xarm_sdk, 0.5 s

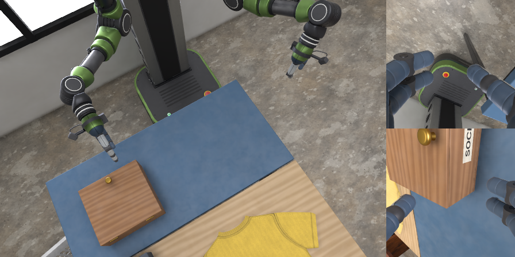R 497 -416 939, 64 1 -76, -76 -12 -64, 73, tips 0 -46 146, 12 44 146, -12 45 147. L 532 302 913, 0 1 -100, 40 -92 0, 34, tips 0 26 146, 12 -25 146, -12 -25 146. Base. Camera 912 -256 1882, -35 12 -93, 47 88 -7
right.set_servo_cartesian([496.6, -416.2, 938.5, -140.0, -3.9, -84.0])
right.set_gripper_position(493)
right.move_thumb(0.0, -45.7, 145.6)
right.move_index(11.5, 44.3, 146.4)
right.move_middle(-11.5, 44.7, 146.8)
left.set_servo_cartesian([532.3, 301.7, 913.4, -179.7, -0.2, 23.7])
left.set_gripper_position(228)
left.move_thumb(0.0, 25.9, 145.6)
left.move_index(11.5, -25.2, 146.3)
left.move_middle(-11.5, -25.0, 146.4)
base.move(0.0, 0.0, 0.0)

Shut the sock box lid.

right.set_servo_cartesian([465.4, -416.4, 1000.7, -149.9, -3.0, -83.3])
right.set_gripper_position(539)
right.move_thumb(0.0, -48.7, 145.4)
right.move_index(11.5, 47.7, 146.1)
right.move_middle(-11.5, 48.2, 146.6)
left.set_servo_cartesian([532.2, 301.8, 913.4, -179.8, -0.2, 23.7])
left.set_gripper_position(232)
left.move_thumb(0.0, 25.8, 145.7)
left.move_index(11.5, -25.3, 146.2)
left.move_middle(-11.5, -25.1, 146.3)
